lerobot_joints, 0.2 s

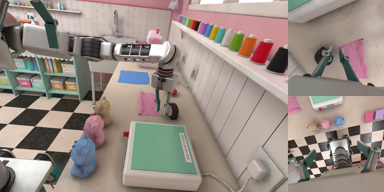R joints 140 11 -96 91 -84 113 -138, 418 -6 1177, 0 0 -100, 0 -100 0, 144. L joints 86 14 -61 41 102 -118 -58, 764 245 885, 7 0 -100, -86 51 -6, 26. Torso joints 236. Camera 656 -328 1296, 3 85 -52, 100 3 9
{"right_j1.pos": 140.1, "right_j2.pos": 11.3, "right_j3.pos": -95.8, "right_j4.pos": 91.5, "right_j5.pos": -83.7, "right_j6.pos": 113.3, "right_j7.pos": -138.4, "right_grip.pos": 100, "left_j1.pos": 86.0, "left_j2.pos": 13.8, "left_j3.pos": -61.3, "left_j4.pos": 41.4, "left_j5.pos": 102.1, "left_j6.pos": -118.3, "left_j7.pos": -57.7, "left_grip.pos": 18, "t1.pos": 236.2}

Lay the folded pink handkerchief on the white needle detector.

{"right_j1.pos": 140.1, "right_j2.pos": 11.4, "right_j3.pos": -95.8, "right_j4.pos": 91.5, "right_j5.pos": -83.7, "right_j6.pos": 113.3, "right_j7.pos": -138.4, "right_grip.pos": 100, "left_j1.pos": 87.0, "left_j2.pos": 14.1, "left_j3.pos": -61.9, "left_j4.pos": 41.9, "left_j5.pos": 104.0, "left_j6.pos": -120.6, "left_j7.pos": -44.0, "left_grip.pos": 21, "t1.pos": 236.2}
